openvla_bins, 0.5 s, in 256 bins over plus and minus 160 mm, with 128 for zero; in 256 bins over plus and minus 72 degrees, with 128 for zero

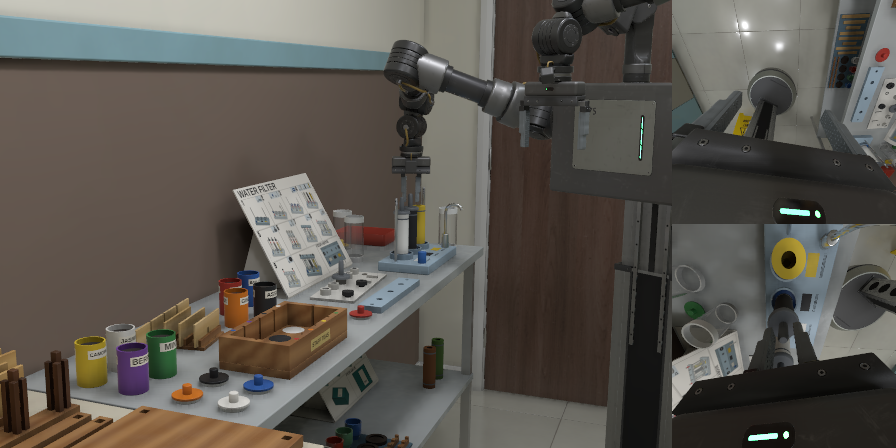R 220 -77 2408, 0 99 17, 99 2 -10, 26. L 438 -165 1656, 0 99 17, -79 -10 61, 110. Base. Camera 528, 0 -99 -17

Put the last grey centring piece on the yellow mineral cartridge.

111 93 98 128 128 128 61 128 128 128 128 128 128 255 128 128 128
